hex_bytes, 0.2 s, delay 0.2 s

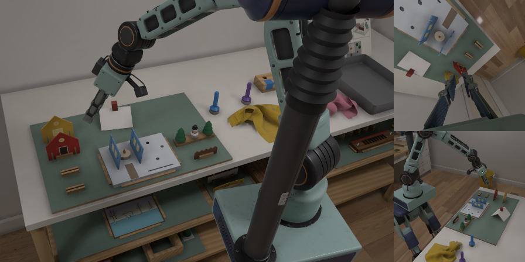R -229 686 829, -46 89 4, -20 -6 -98, 22. Base. Camera 884, 6 66 75, 100 -8 0

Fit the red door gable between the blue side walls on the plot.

7797C88C274F821663D72800800800
